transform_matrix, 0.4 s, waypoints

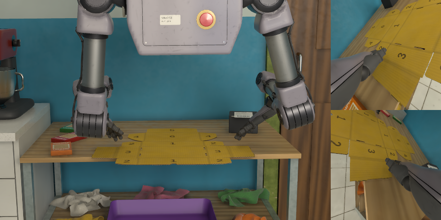R 433 -316 853, -11 -13 -99, 66 73 -17, 27, tips 55 104 74, 30 143 97, 5 149 106, -20 145 98, -44 122 85. L 433 262 853, -14 8 -99, -85 50 17, 27, tips 55 -104 74, 30 -143 97, 5 -149 107, -20 -145 97, -44 -122 85. Base. Camera -1346 89 1309, 98 -3 -18, -3 -100 -1
right matrix: -0.742 0.660 -0.114 0.433 0.670 0.731 -0.128 -0.316 -0.001 -0.171 -0.985 0.853; gripper: 0.027; thumb: 0.055 0.104 0.074; index: 0.030 0.143 0.097; middle: 0.005 0.149 0.106; ring: -0.020 0.145 0.098; little: -0.044 0.122 0.085
left matrix: -0.504 -0.852 -0.145 0.433 -0.864 0.497 0.082 0.262 0.002 0.166 -0.986 0.853; gripper: 0.027; thumb: 0.055 -0.104 0.074; index: 0.030 -0.143 0.097; middle: 0.005 -0.149 0.107; ring: -0.020 -0.145 0.097; little: -0.044 -0.122 0.085
base: 0.000 0.000 0.000

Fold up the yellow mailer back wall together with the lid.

right matrix: -0.743 0.659 -0.119 0.433 0.669 0.732 -0.129 -0.316 0.002 -0.175 -0.984 0.870; gripper: 0.029; thumb: 0.055 0.104 0.075; middle: 0.005 0.153 0.102; ring: -0.020 0.144 0.098
left matrix: -0.504 -0.851 -0.149 0.433 -0.864 0.497 0.082 0.262 0.004 0.170 -0.985 0.871; gripper: 0.029; thumb: 0.055 -0.104 0.075; middle: 0.005 -0.153 0.102
